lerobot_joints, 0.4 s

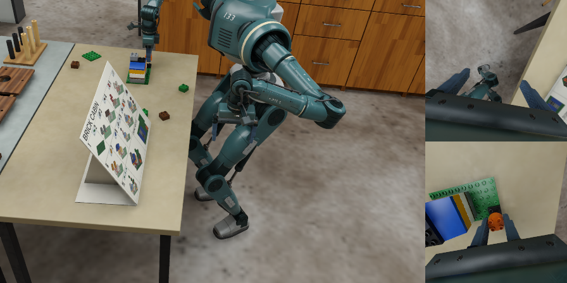R joints 102 85 -126 133 -106 72 73, 295 -329 814, 1 1 -100, -39 -92 -1, 31. L joints -48 68 60 134 86 -108 92, 249 419 924, -1 0 -100, 92 -40 -1, 110. Torso joints 344. Base. Camera 819 1332 1802, -37 -67 -64, -91 40 10
{"right_j1.pos": 102.4, "right_j2.pos": 84.8, "right_j3.pos": -125.6, "right_j4.pos": 133.0, "right_j5.pos": -105.9, "right_j6.pos": 71.7, "right_j7.pos": 73.2, "right_grip.pos": 28, "left_j1.pos": -47.9, "left_j2.pos": 68.1, "left_j3.pos": 60.1, "left_j4.pos": 133.9, "left_j5.pos": 86.2, "left_j6.pos": -107.7, "left_j7.pos": 91.9, "left_grip.pos": 100, "t1.pos": 344.2, "forward.pos": 0.0, "left.pos": 0.0, "turn_left.pos": 0.0}

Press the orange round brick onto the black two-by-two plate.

{"right_j1.pos": 101.8, "right_j2.pos": 84.4, "right_j3.pos": -125.8, "right_j4.pos": 132.6, "right_j5.pos": -106.2, "right_j6.pos": 71.0, "right_j7.pos": 73.4, "right_grip.pos": 18, "left_j1.pos": -48.0, "left_j2.pos": 68.1, "left_j3.pos": 60.1, "left_j4.pos": 133.9, "left_j5.pos": 86.2, "left_j6.pos": -107.6, "left_j7.pos": 91.9, "left_grip.pos": 100, "t1.pos": 344.2, "forward.pos": 0.1, "left.pos": 0.1, "turn_left.pos": 0.0}
